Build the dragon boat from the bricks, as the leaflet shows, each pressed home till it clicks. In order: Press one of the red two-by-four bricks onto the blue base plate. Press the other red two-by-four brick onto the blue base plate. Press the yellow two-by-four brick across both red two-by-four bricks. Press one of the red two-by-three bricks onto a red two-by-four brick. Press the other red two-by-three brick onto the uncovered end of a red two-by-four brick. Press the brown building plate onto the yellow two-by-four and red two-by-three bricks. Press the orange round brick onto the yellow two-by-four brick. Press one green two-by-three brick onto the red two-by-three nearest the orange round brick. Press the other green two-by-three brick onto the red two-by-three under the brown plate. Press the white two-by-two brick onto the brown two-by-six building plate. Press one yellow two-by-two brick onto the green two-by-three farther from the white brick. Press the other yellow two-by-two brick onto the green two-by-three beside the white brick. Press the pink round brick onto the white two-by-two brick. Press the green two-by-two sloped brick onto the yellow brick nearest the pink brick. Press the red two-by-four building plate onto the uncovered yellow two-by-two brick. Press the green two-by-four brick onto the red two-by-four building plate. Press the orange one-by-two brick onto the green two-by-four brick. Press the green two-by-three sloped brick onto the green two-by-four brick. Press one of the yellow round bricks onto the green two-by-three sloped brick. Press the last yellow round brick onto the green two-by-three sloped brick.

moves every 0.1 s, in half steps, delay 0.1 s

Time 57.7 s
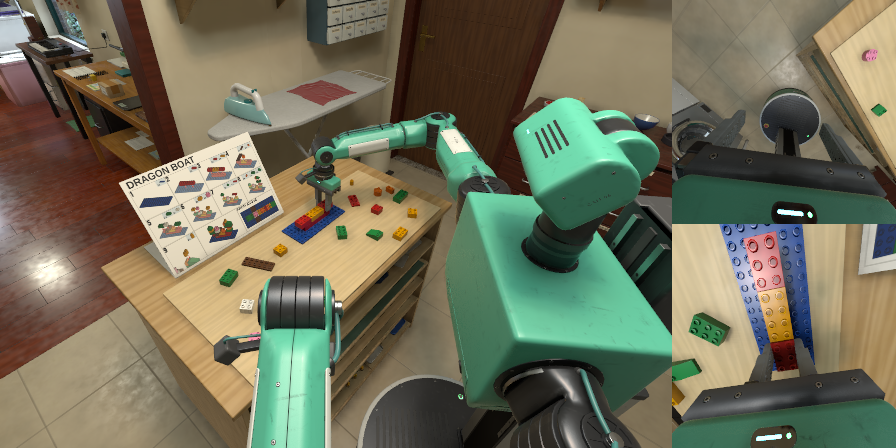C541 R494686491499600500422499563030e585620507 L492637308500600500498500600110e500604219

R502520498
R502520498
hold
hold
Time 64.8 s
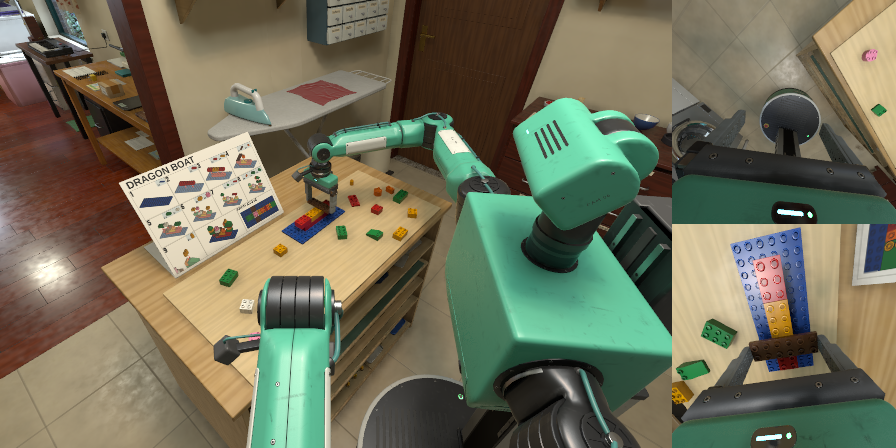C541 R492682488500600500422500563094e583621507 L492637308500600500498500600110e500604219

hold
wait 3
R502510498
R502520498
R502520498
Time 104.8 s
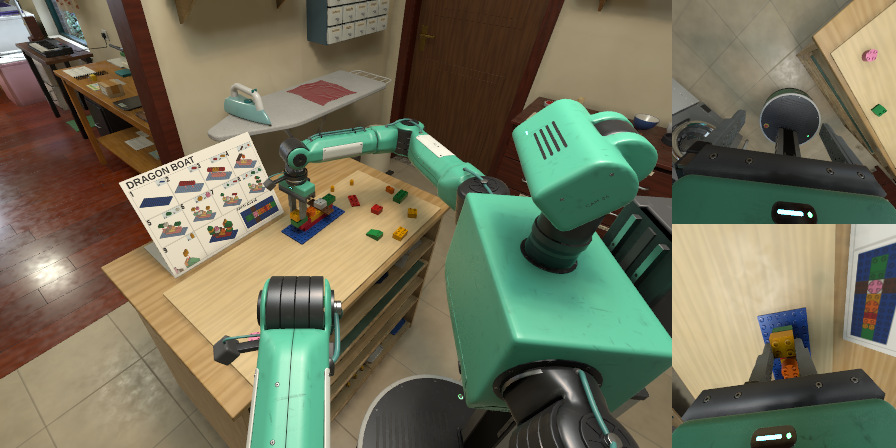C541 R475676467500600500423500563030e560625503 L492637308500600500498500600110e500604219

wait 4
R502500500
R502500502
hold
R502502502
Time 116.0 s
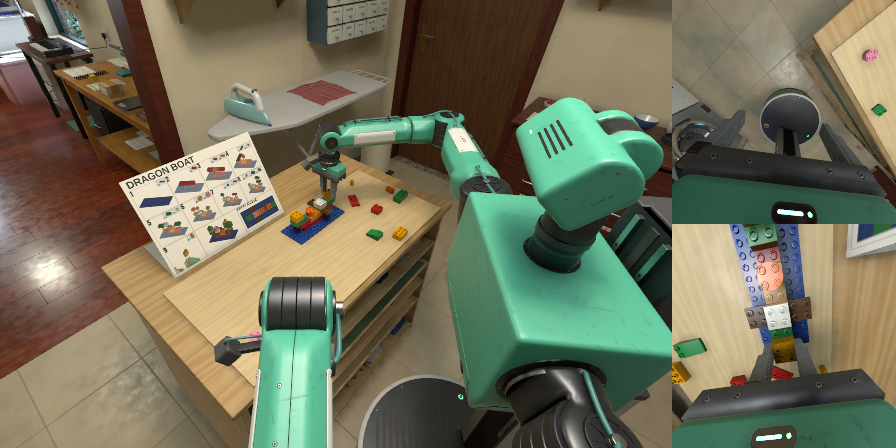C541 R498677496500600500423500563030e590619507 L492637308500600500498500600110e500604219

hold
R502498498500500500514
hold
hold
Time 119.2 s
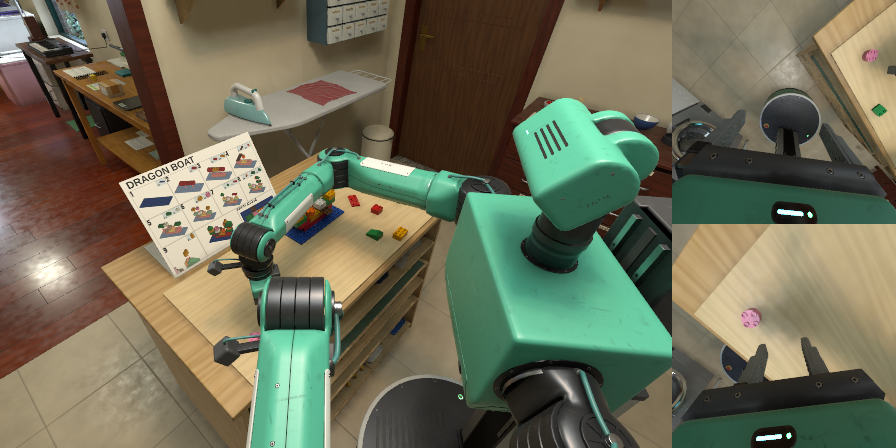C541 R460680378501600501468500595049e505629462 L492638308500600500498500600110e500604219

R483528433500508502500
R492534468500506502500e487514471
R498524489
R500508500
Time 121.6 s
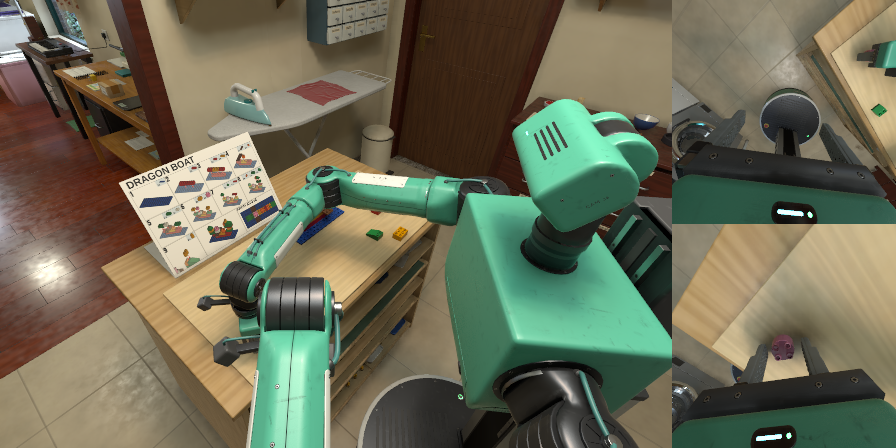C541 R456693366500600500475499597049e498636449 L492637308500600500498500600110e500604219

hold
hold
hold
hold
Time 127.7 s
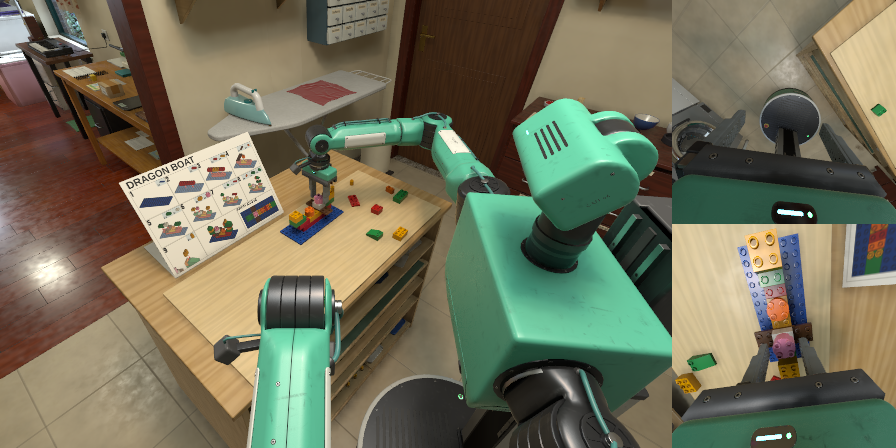C541 R491674488500600501422500563044e582621507 L492637308500600500498500600110e500604219

R503440454500498500500
R505472424500496498500e473496501
R505506401500494500500e467498500
R507520393500494500500e462502497
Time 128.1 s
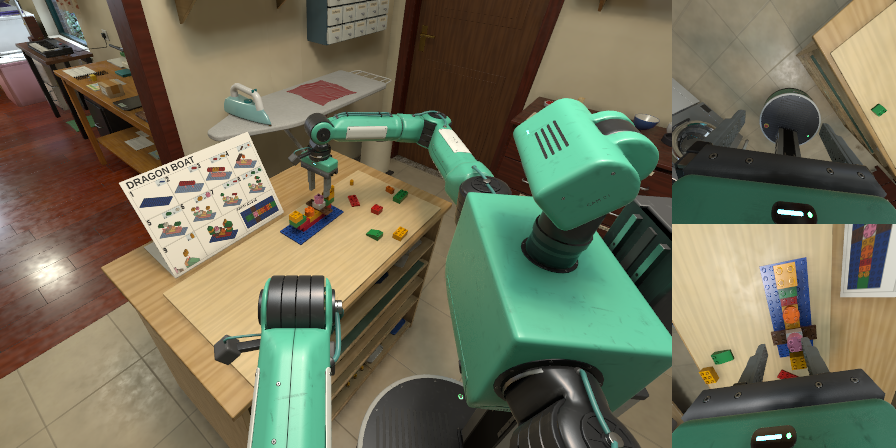C541 R491664478500600500421500562050e579620507 L492637308500600500498500600110e500604219

R509522392500496500500e456506495
R509522392500494500500e447508491
R507522391498494500500e437510488
R507522393498494500500e434512485
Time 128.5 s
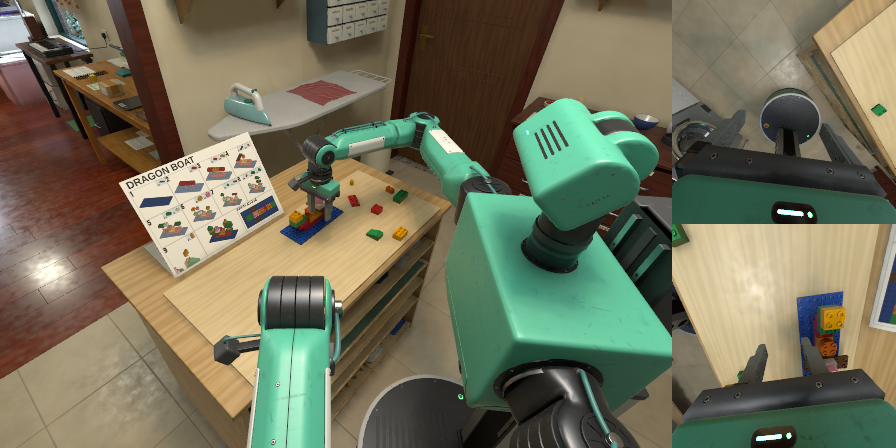C541 R492669454500600501419499558050e570620505 L492637308500600500498500600110e500604219

R509522394e423512477
R509522392500496500500e421512476
R507522393500494500500e413518466
R507522393498494500500e414518463
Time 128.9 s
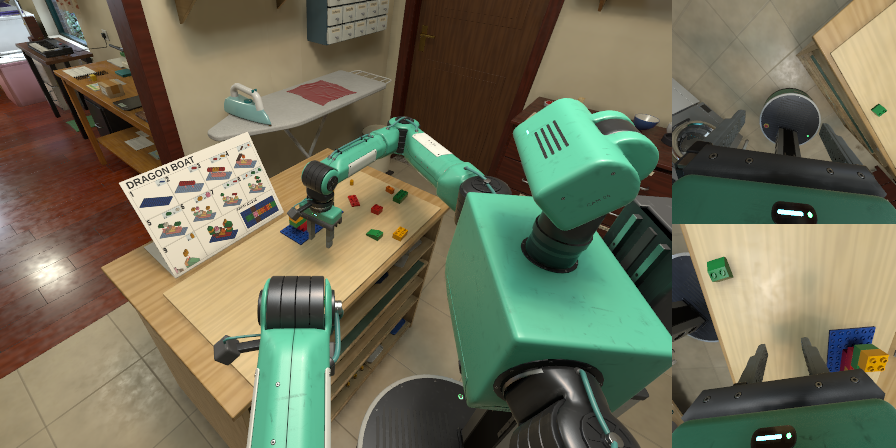C541 R493674430500600501417499555050e553623501 L492637308500600500498500600110e500604219

R509522394498494500500e411520454
R509522394500494500500e407522445
R508526400500494500500e413522444
R506534430e440522453
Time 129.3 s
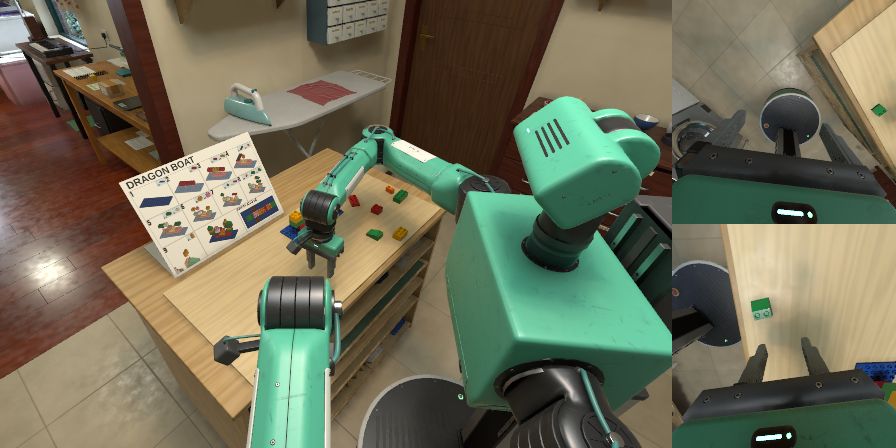C541 R495679407500600501414500551050e533627491 L492638308500600500498500600110e500604219

R503538462498498500500
R503526486
R502510498
R502502500
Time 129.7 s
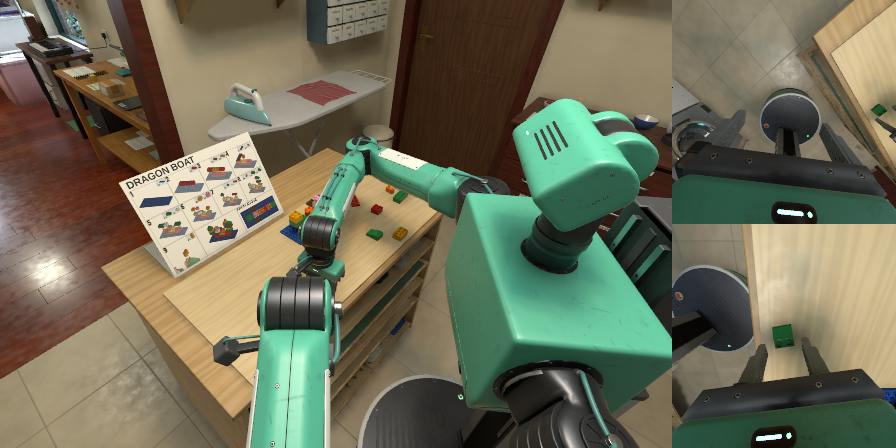C541 R495687396500600500413500550050e525632484 L492637308500600500499500600110e500604219

hold
hold
hold
R500506498
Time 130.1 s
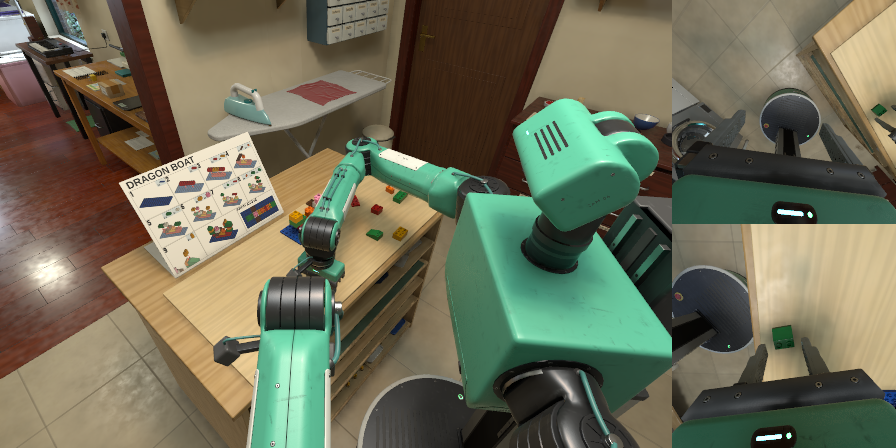C541 R495687396500600500413500550050e525632484 L492637308500600500498500600110e500604219

R500516498
R502526498
R502528498
R502520500
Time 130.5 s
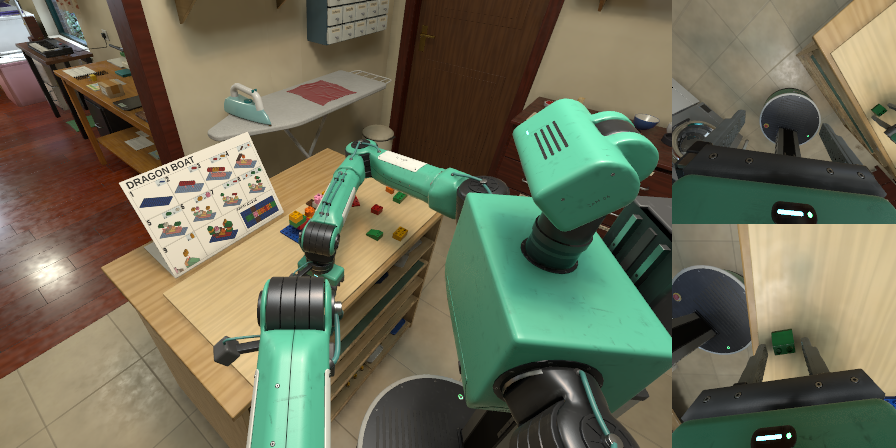C541 R495692396500600500413500550050e525634484 L492637308500600500498500600110e500604219

R502510500
hold
hold
R502498500500500500471
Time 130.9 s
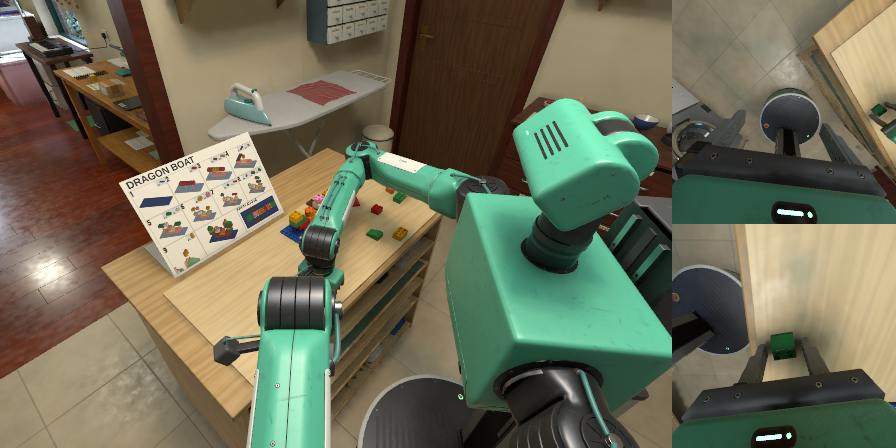C541 R495694396500600500413500550050e525635484 L492637308500600500498500600110e500604219

hold
hold
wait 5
R500498498
hold
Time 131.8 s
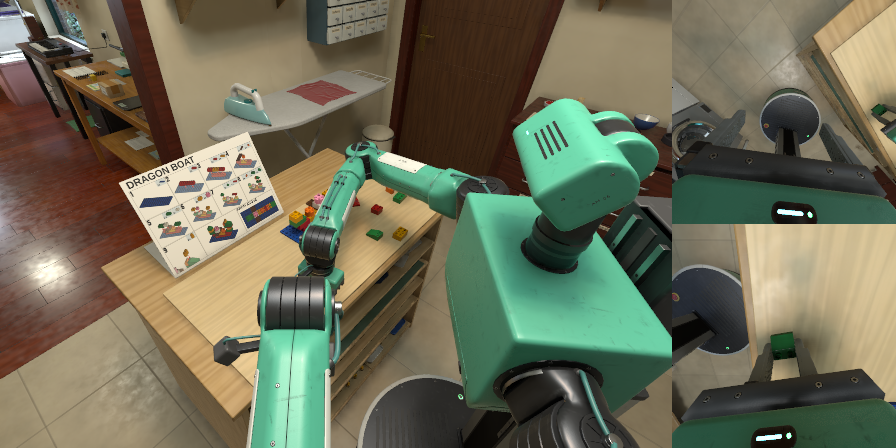C541 R495694396500600500413500550031e525635484 L492637308500600500498500600110e500604219

hold
hold
R503482507
R502464521500502502500
R502462553
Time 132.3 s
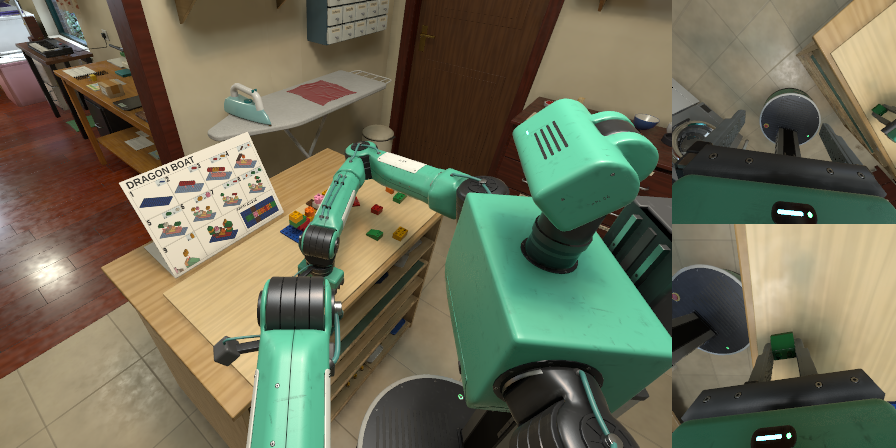C541 R495692396500600500413500550031e525635484 L492638308500600500498500600110e500604219

R506468585500504500500
R505470599500506498500
R505474599e584470549
R505476599502504500500
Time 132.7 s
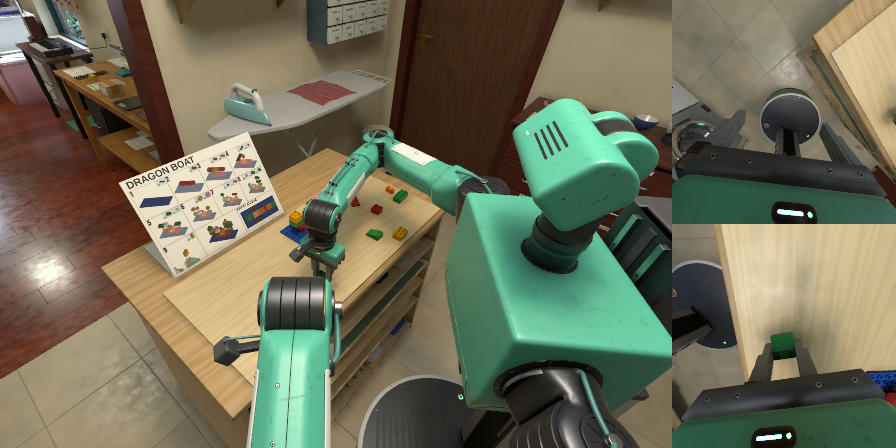C541 R495685413500600499415500552031e540629494 L492637308500600500498500600110e500604219

R505474599502506500500
R505474599
R505474599500504500500
R505474599500506500500
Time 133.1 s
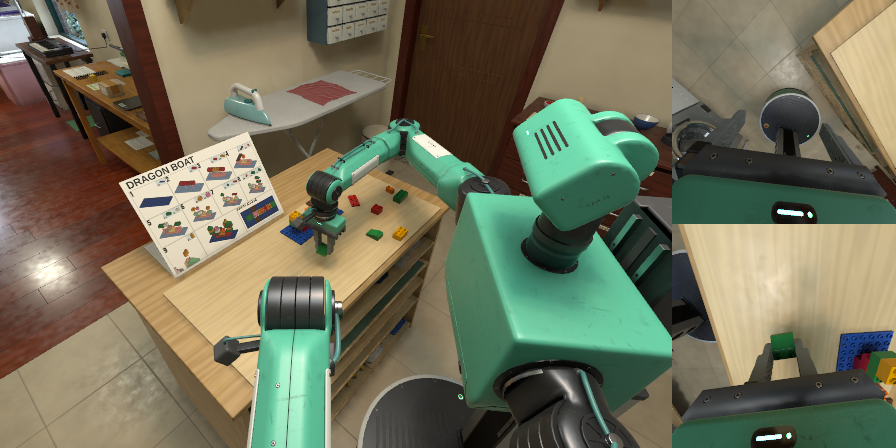C541 R496680435500600500416500555031e560624503 L492637308500600500498500600110e500604219

R505474599502506500500
R505476599502504500500
R505474599502504500500
R505474597502504500500
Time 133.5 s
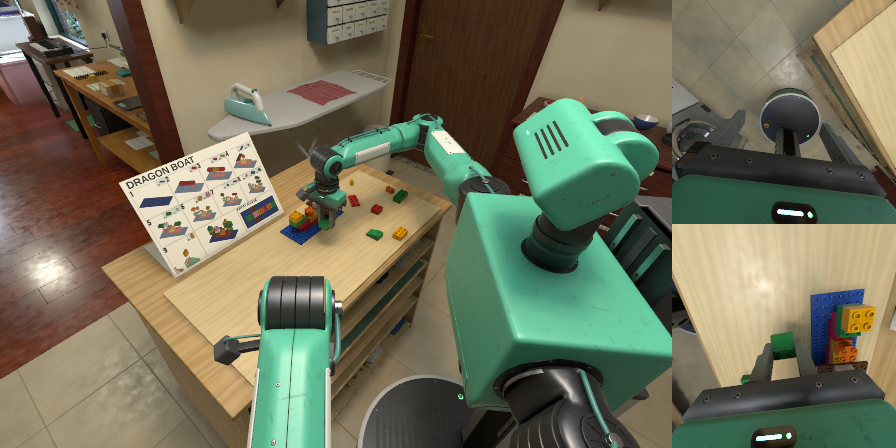C541 R497674458500600500418500558031e577621506 L492637308500600500498500600110e500604219

R503474598500504500500
R505474599500506500500
R505476597
R505480591502504500500
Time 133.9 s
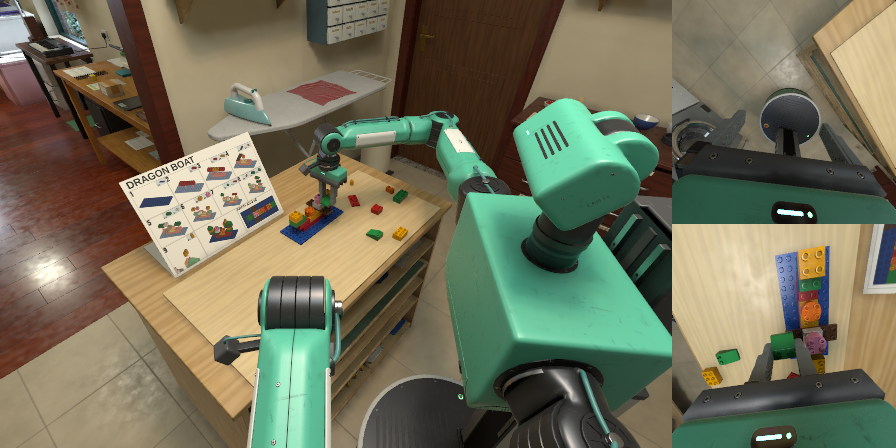C541 R498669480500600499421501561031e587619507 L492637308500600500498500600110e500604219

R505488578502504500500
R502506549
R502522521502502500500
R502522502
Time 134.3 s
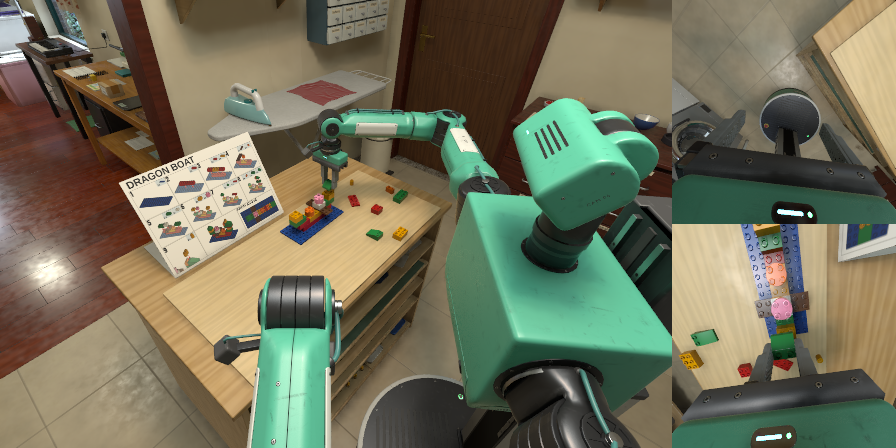C541 R499667497500600499422501563031e591619507 L492637308500600500498500600110e500604219

R502516498
R501510496
R501506496
hold
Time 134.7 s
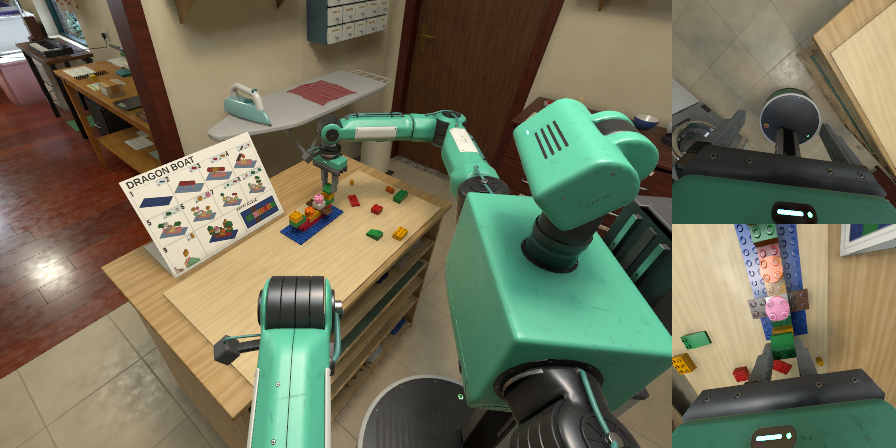C541 R499672498500600500422500563031e592619507 L492637308500600500498500600110e500604219

R502500498
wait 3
R500500498500498500500
R498500498
R496500497
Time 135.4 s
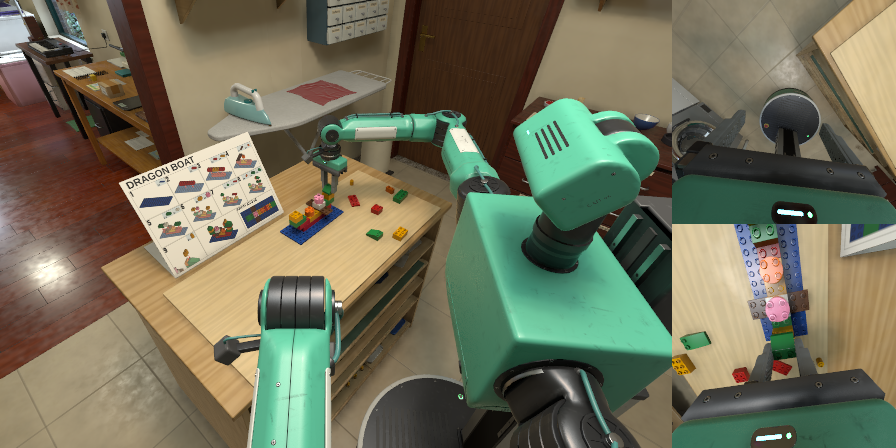C541 R499672498500600500422500563031e592619507 L492637308500600500498500600110e500604219

R496502497
R499506496
R499514494
R499518494
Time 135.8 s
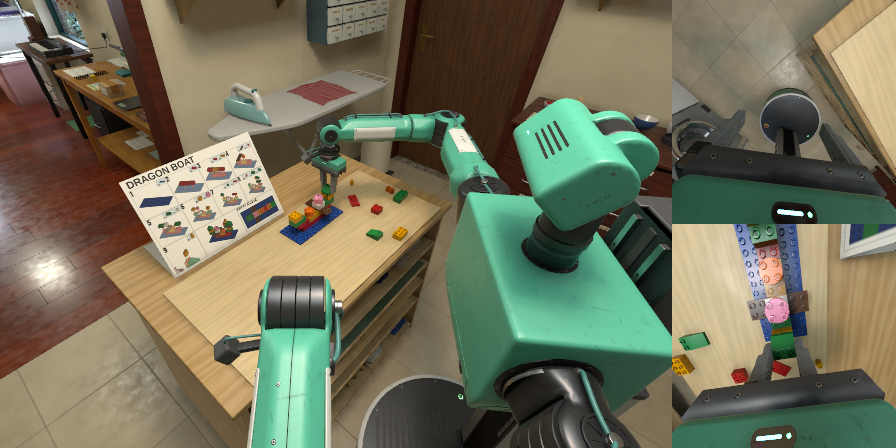C541 R498672497500600500422500562031e591619507 L492637308500600500498500600110e500604219

R499518494
hold
R499518494
hold
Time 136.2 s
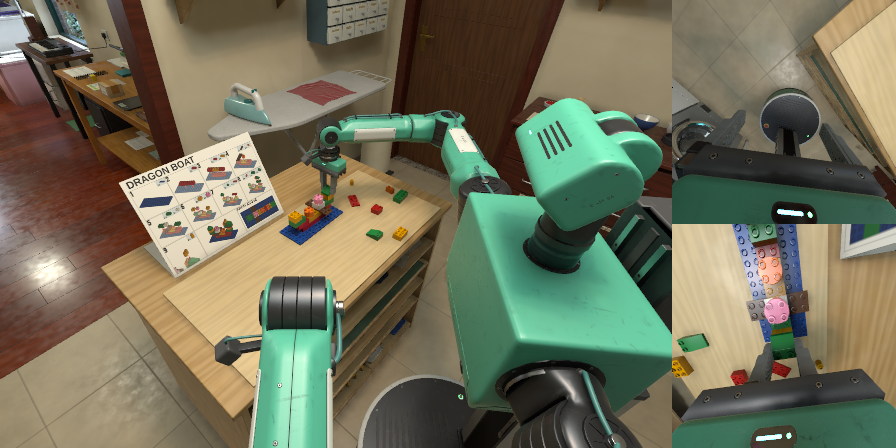C541 R498673497500600501422499563031e590619507 L492637308500600500499500600110e500604219

hold
R501510496
R502502498
R502500498
R502500498500500500515
R502500498500500500513
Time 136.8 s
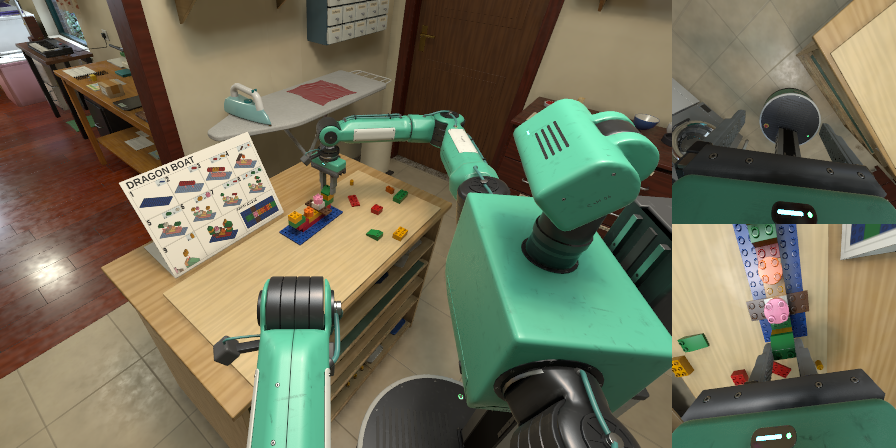C541 R498673497500600500422500562030e590619507 L492638308500600500498500600110e500604219

hold
hold
hold
hold
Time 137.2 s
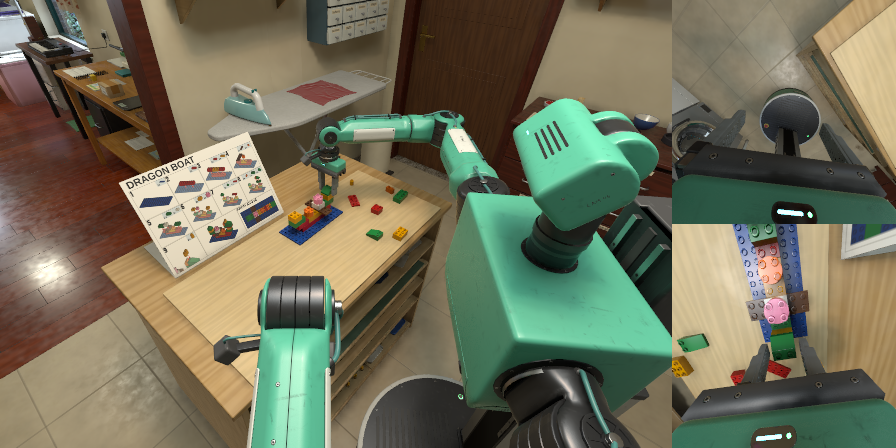C541 R498673497500600500422500562043e590619507 L492637308500600500498500600110e500604219

R503494496
R503476496
R504454501500496500506
R515436509500478500500
R531436518500458500500
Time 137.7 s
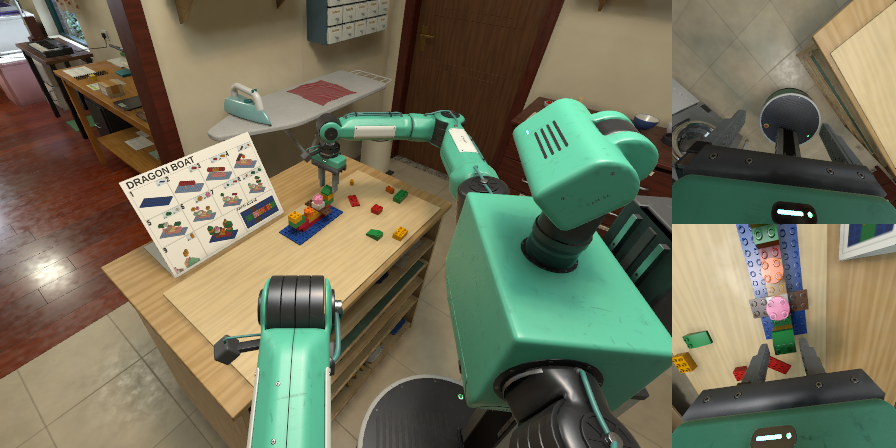C541 R498669497500600500421500561047e591619507 L492637308500600500498500600110e500604219

R549482530500448500500
R562538537500446500500e562498494 Le498502502
R562566539500446500500
R556574536500446502500
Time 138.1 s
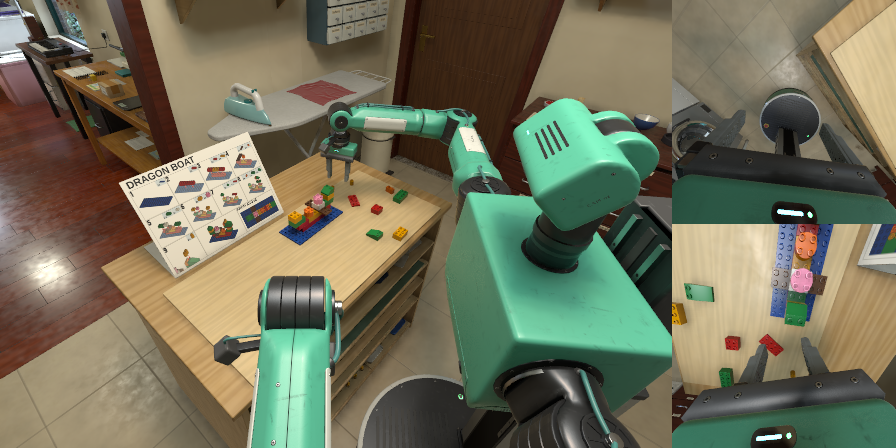C541 R508665504500600500404500529049e601618506 L492637308500600500498500600110e500604219

R555578533500446500500
R551574530500448500500
R535562521500462500500
R518548510502476500500
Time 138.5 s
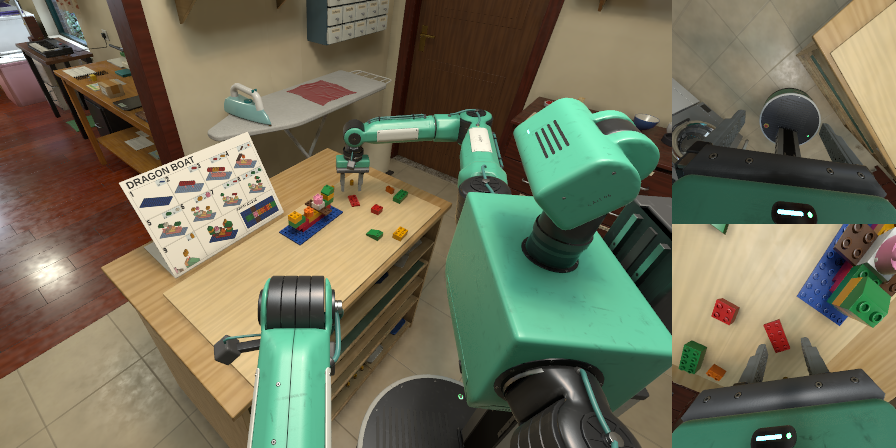C541 R520683511500600500401500488049e612616504 L492637308500600500498500600110e500604219

R506528501
R500510498500498502500
hold
hold
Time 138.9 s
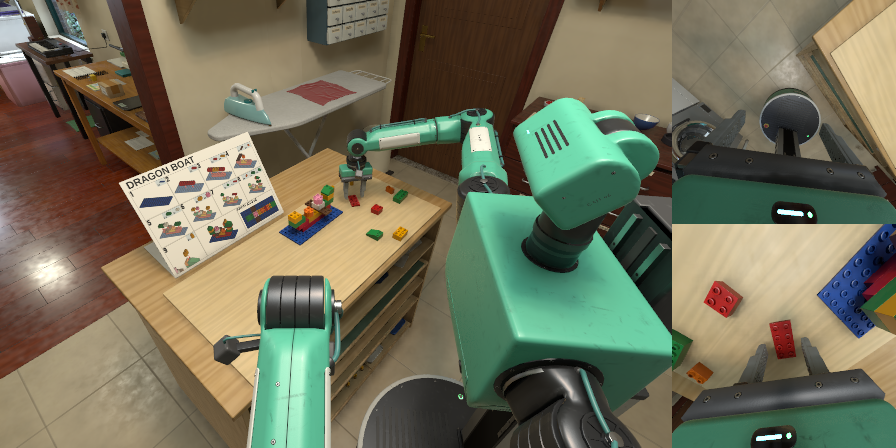C541 R522690513500600500403500477049e612615504 L492637308500600500498500600110e500604219

hold
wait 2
R501496496
hold
hold
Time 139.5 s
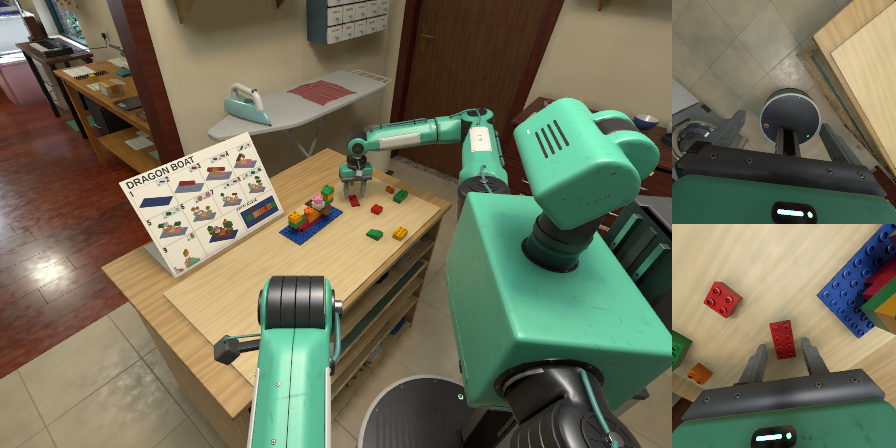C541 R522690513500600500403500478049e612615504 L492637308500600500498500600110e500604219

hold
R500504498
R501510496
R503514496
R502514498
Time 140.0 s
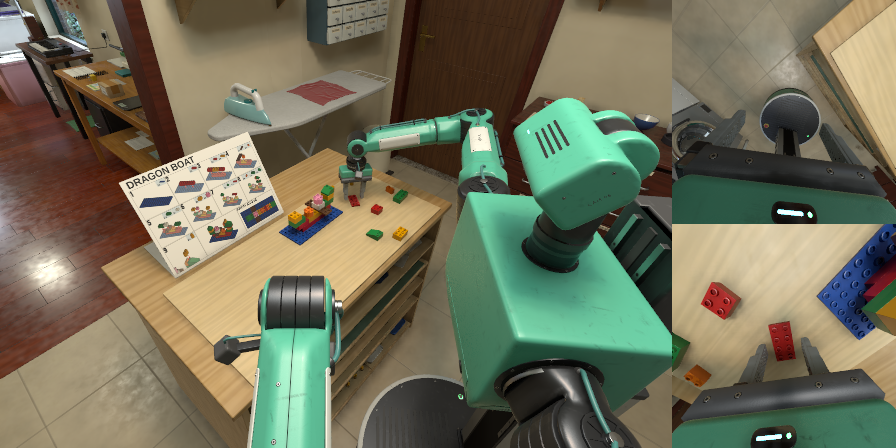C541 R521692513500600500403500478049e612615504 L492637308500600500498500600110e500604219

R502510500
R502504498
hold
R500498498
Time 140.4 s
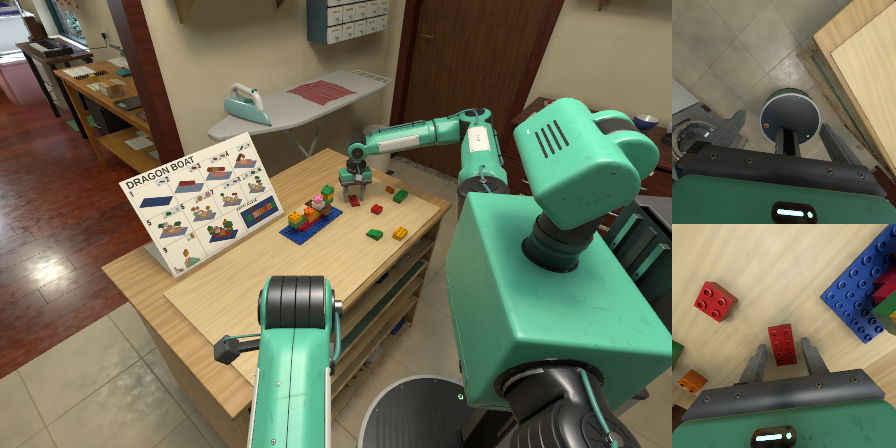C541 R522694513500600500403500478049e611615504 L492637308500600500498500600110e500604219

R500498498500500500471
hold
hold
hold
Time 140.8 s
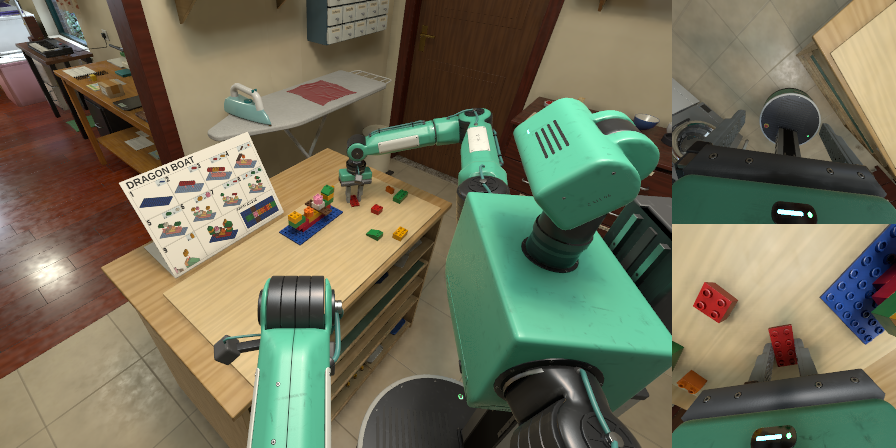C541 R521694513500600500403500478031e611615504 L492637308500600500498500600110e500604219

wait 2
R500474498502504500500
R499448496502510500500e506506499
R494420491500520500500e504508499
R483404482500528500500e489506502
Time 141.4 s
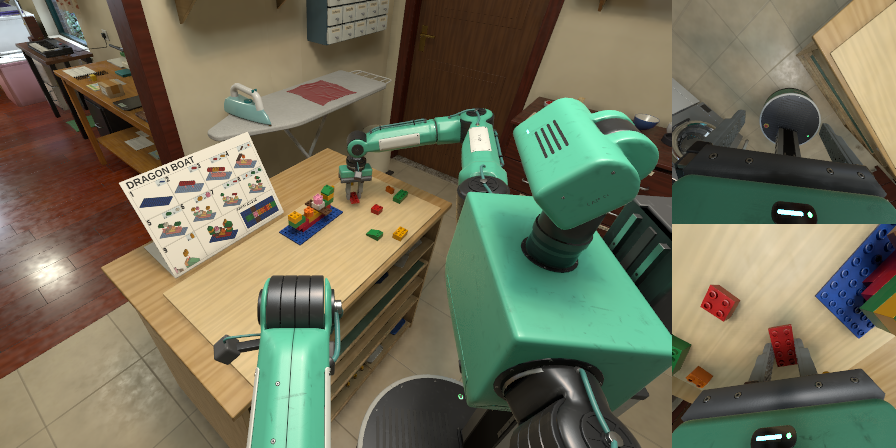C541 R521689512500600500402500481030e613616504 L492637308500600500498500600110e500604219

R470406468500532498500e472506507
R454416452500532498500
R443436440500532500500
R434454432498532500500
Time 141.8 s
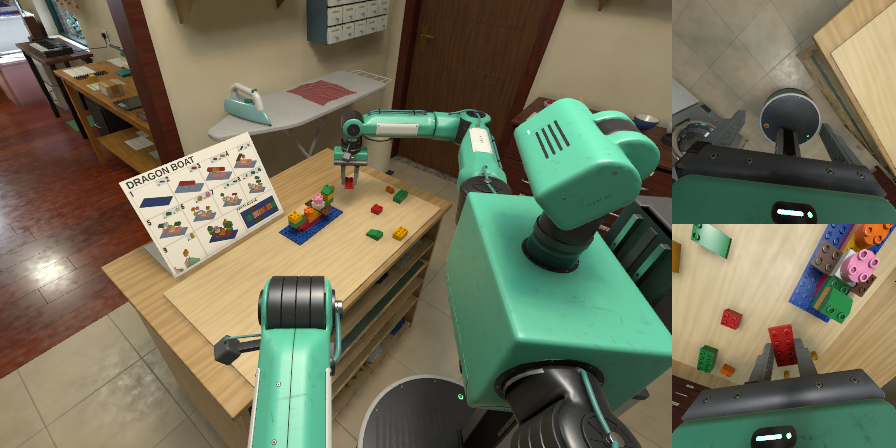C541 R515669506500600501400500504030e608617505 L492637308500600500498500600110e500604219

R427474426498530500500
R425490424500530500500
R424498422500532500500
R426502422500532500500
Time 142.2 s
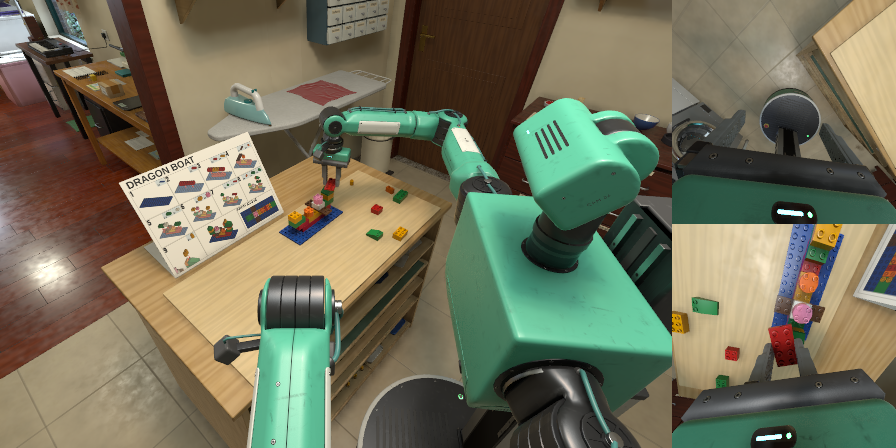C541 R499663491500600500404500528030e589619507 L492637308500600500498500600110e499604219

R425506424500532500500
R427506424500530502500e403502487
R431508427500528502500
R441512439502526502500
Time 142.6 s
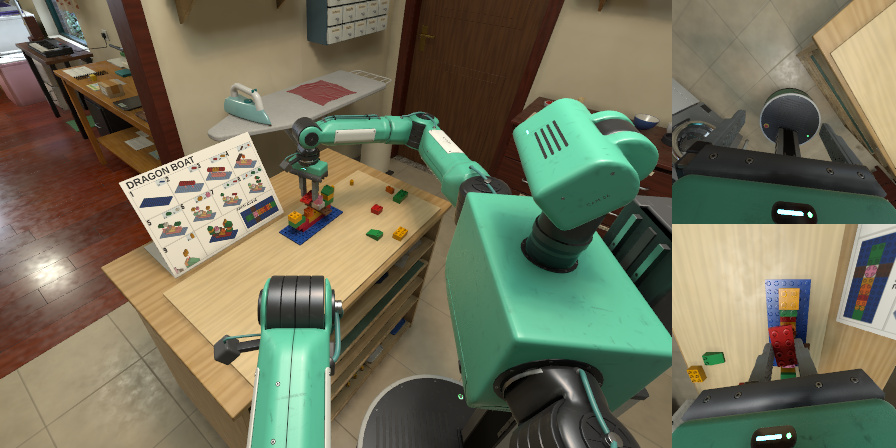C541 R481665474501600500414501551030e568620505 L492637308500600500498500600110e500604219

R465522460500518500500
R487528483500510500500
R497524495500504502500
R502518498
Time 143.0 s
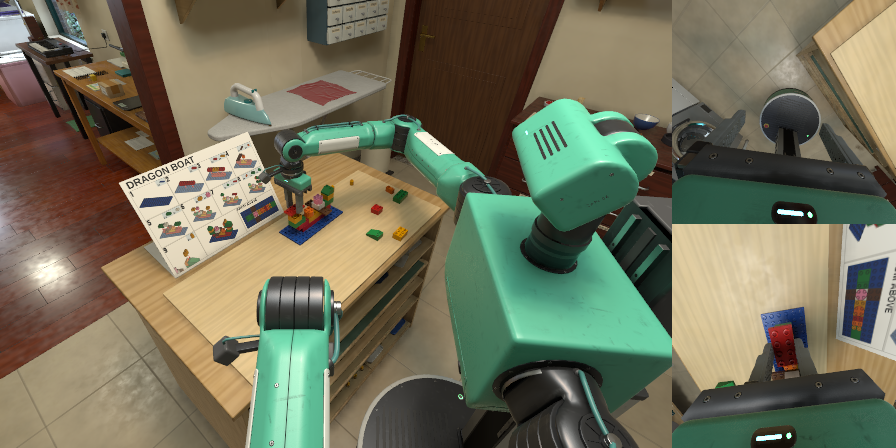C541 R472670465500600500422500563030e557622502 L492637308500600500499500600110e500604219

R502510498
R502506498
hold
hold
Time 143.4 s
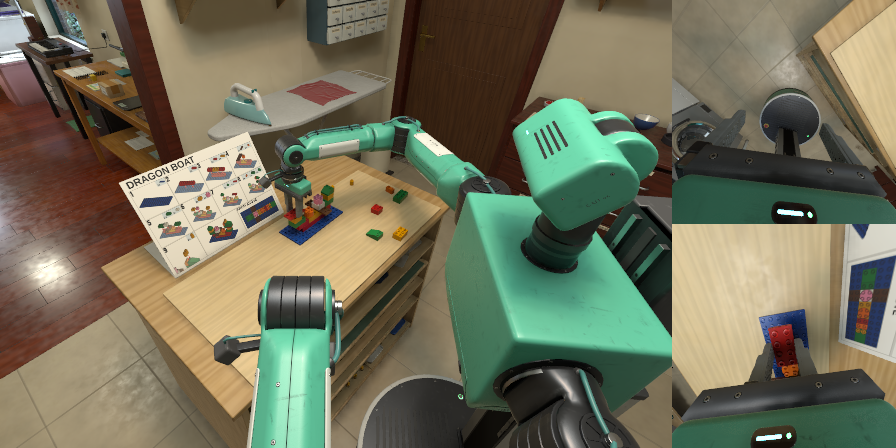C541 R472673465500600500422500563030e557623502 L492637308500600500498500600110e500604219

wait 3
R502500500
R504500501
R505500503
R505500503
R505506503
